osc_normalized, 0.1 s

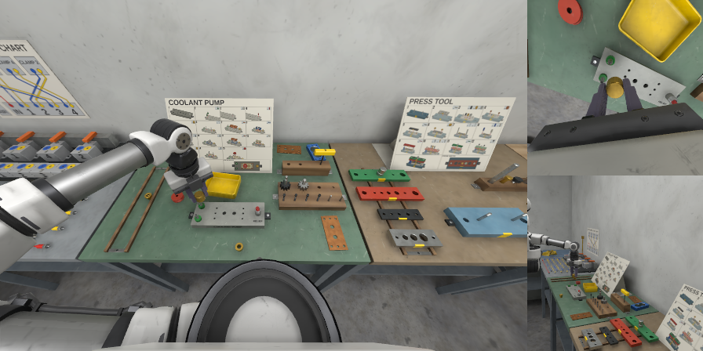R 566 203 120, 0 1 -100, 61 -80 -1, 28. Base. Head 0 49. Camera 248 0 577, 66 0 -75, 0 -100 0

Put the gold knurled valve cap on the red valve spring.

[-0.007, -0.171, -0.011, 0.013, 0.001, 0.235, 1.00, 0.000, 0.000, 0.000, 0.000, 0.000]
